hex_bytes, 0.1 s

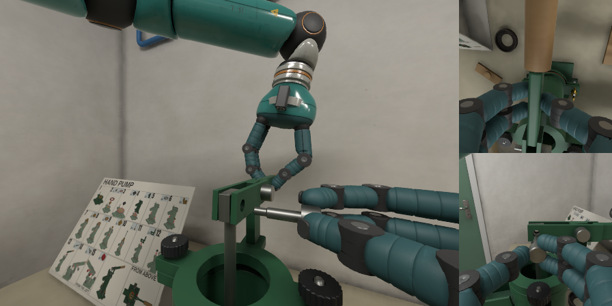R 63 45 108, -91 -2 42, 42 0 91, 6, tips 0 -13 145, 12 10 146, -12 11 146. L 63 40 260, -23 97 -5, 87 19 -45, 5, tips 0 11 145, 12 -11 146, -12 -11 146. Base. Head 25 0. Camera 358, 0 0 100, 100 0 0

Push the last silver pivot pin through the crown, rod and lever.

80680A801800800800FFF800800800800800800800800800800800800800800800FFF800800800800800800800800800800800800800800
